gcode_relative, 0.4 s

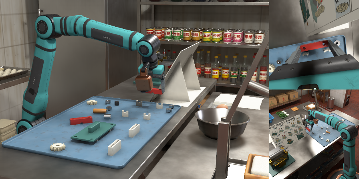R 768 62 84, -3 31 -95, 100 9 0, 89. Base. Camera 1422 -1436 495, -43 87 -25, 89 45 0

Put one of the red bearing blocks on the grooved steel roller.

G91 G1 X-12.4 Y27.1 Z77.9 A-0.1 B0.0 C0.4 S79.4
